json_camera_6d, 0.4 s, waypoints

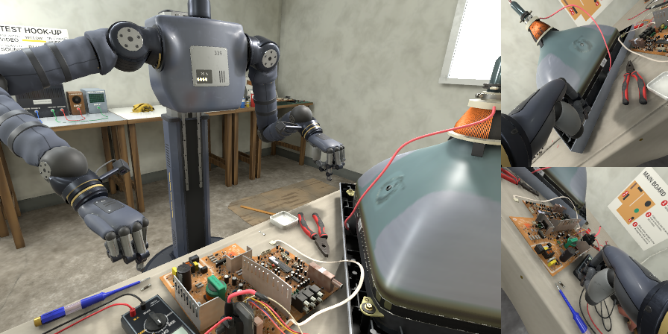R -200 175 509, 18 97 16, 88 -9 -46, 0, tips 21 44 81, 18 47 124, 6 44 75, -10 40 66, -22 39 60. L 233 29 843, 16 98 7, -49 2 87, 0, tips 21 -44 80, 18 -47 124, 6 -44 75, -10 -40 66, -22 -39 60. Base. Camera 1108, 2 -94 -34
{"right": {"position": [-0.200, 0.175, 0.509], "rotation": [0.435, -0.229, 0.871, 0.882, -0.088, -0.463], "gripper": 0.000, "thumb": [0.021, 0.044, 0.081], "index": [0.018, 0.047, 0.124], "middle": [0.006, 0.044, 0.075], "ring": [-0.010, 0.040, 0.066], "little": [-0.022, 0.039, 0.060]}, "left": {"position": [0.233, 0.029, 0.843], "rotation": [-0.857, 0.175, -0.485, -0.490, 0.016, 0.872], "gripper": 0.000, "thumb": [0.021, -0.044, 0.080], "index": [0.018, -0.047, 0.124], "middle": [0.006, -0.044, 0.075], "ring": [-0.010, -0.040, 0.066], "little": [-0.022, -0.039, 0.060]}, "base": [0.000, 0.000, 0.000]}

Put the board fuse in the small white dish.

{"right": {"position": [-0.200, 0.176, 0.508], "rotation": [0.435, -0.228, 0.871, 0.882, -0.088, -0.463], "gripper": 0.027, "thumb": [0.015, 0.009, 0.125], "index": [0.013, 0.097, 0.127], "middle": [0.006, 0.043, 0.075], "ring": [-0.010, 0.039, 0.067], "little": [-0.022, 0.039, 0.060]}, "left": {"position": [0.233, 0.029, 0.843], "rotation": [-0.857, 0.178, -0.484, -0.489, 0.017, 0.872], "gripper": 0.000, "thumb": [0.021, -0.044, 0.080], "index": [0.017, -0.047, 0.124], "middle": [0.006, -0.043, 0.074], "ring": [-0.010, -0.040, 0.066], "little": [-0.022, -0.038, 0.060]}, "base": [0.000, 0.000, -0.001]}
